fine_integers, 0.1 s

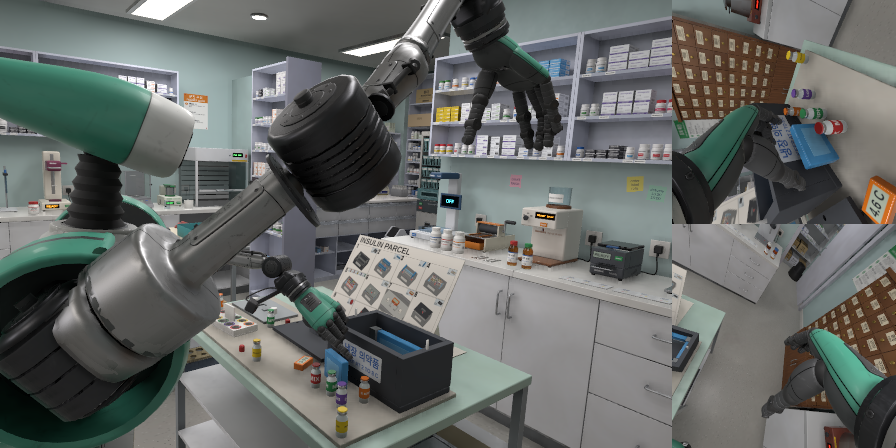R 568 -135 556, 0 0 -100, 100 0 0, 96, tips 15 -12 123, 21 106 124, 4 106 125, -13 107 122, -28 104 102. L 479 234 101, 58 8 -81, -13 99 0, 66, tips 15 9 124, 15 -102 125, 6 -43 74, -10 -40 66, -21 -39 59. Base. Camera 96 -665 523, 38 91 -15, 93 -38 4
56781,-13515,55636,-22171,-22208,46,9600,1495,-1203,12307,2112,10563,12425,395,10632,12533,-1254,10667,12163,-2815,10435,10223,47879,23419,10138,-1586,25093,544,6620,1479,865,12403,1487,-10187,12495,595,-4322,7436,-1025,-4019,6604,-2148,-3930,5946,0,0,0

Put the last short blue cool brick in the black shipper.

56828,-13508,55605,-22166,-22206,51,9600,1492,-1200,12307,2112,10562,12425,393,10631,12533,-1256,10666,12164,-2816,10434,10224,47906,23417,9696,-1585,25103,546,6670,1482,862,12405,1481,-10184,12504,585,-4321,7477,-1027,-4015,6578,-2118,-3915,5896,-3,8,-2
